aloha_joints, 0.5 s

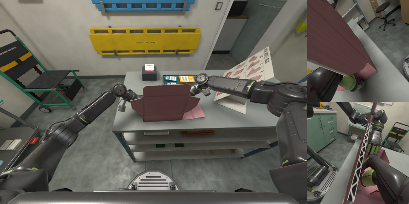R joints 89 39 -110 78 143 -65 -63, 443 -135 895, -39 8 -92, 4 100 7, 0, tips 1 46 120, 22 40 121, 8 54 126, -10 43 56, -22 42 51. L joints 47 30 -50 93 80 -71 -40, 468 45 869, 0 -10 -99, -10 99 -10, 35, tips 15 -21 124, 21 -69 125, 4 -73 125, -13 -71 121, -28 -90 109. Torso joints 419. Base. Head 0 49. Camera 101 0 1386, 66 0 -75, 0 -100 0
[0.823, 0.515, -0.871, 1.619, 1.403, -1.233, -0.702, 0.37, 0.015, -0.021, 0.124, 0.021, -0.069, 0.125, 0.004, -0.073, 0.125, -0.013, -0.071, 0.121, -0.028, -0.090, 0.109, 1.546, 0.689, -1.919, 1.357, 2.504, -1.143, -1.102, 0.00, 0.001, 0.046, 0.120, 0.022, 0.040, 0.121, 0.008, 0.054, 0.126, -0.010, 0.043, 0.056, -0.022, 0.042, 0.051, 0.419, 0.000, 0.000, 0.000, 0.001, 0.850]

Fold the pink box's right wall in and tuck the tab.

[0.818, 0.510, -0.876, 1.603, 1.397, -1.227, -0.714, 0.13, 0.015, -0.035, 0.122, 0.021, -0.060, 0.123, 0.004, -0.068, 0.124, -0.013, -0.070, 0.121, -0.028, -0.090, 0.109, 1.541, 0.686, -1.918, 1.349, 2.506, -1.145, -1.108, 0.00, 0.020, 0.071, 0.110, 0.020, 0.036, 0.118, 0.005, 0.036, 0.115, -0.010, 0.043, 0.056, -0.022, 0.042, 0.051, 0.419, 0.000, 0.000, 0.000, 0.002, 0.849]
